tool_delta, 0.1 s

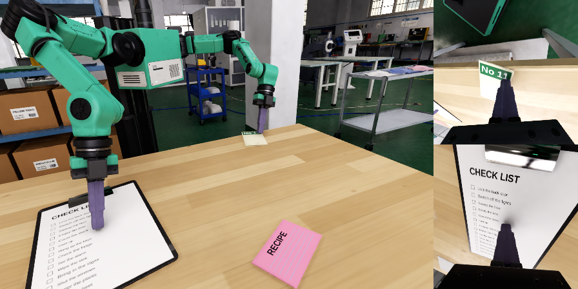R -265 317 373, -6 95 -30, 79 23 57, 0. L 154 319 868, -19 91 -37, 92 30 27, 0. Camera 336, -2 39 92, 100 6 0

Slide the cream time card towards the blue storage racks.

R518542490502501500500 L506505500500502499500
